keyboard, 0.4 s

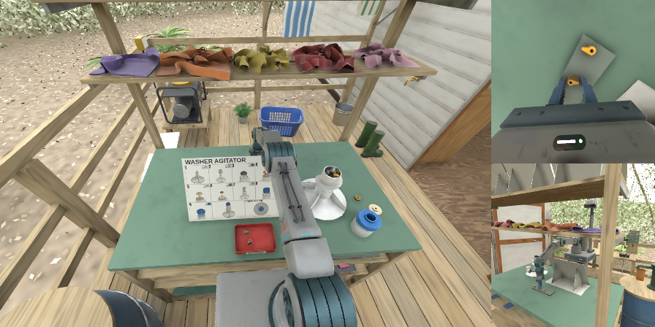R 70 793 762, -1 100 1, 62 1 -79, 31. Base. Camera 825, 0 71 70, 100 0 0

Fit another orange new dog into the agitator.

> x31
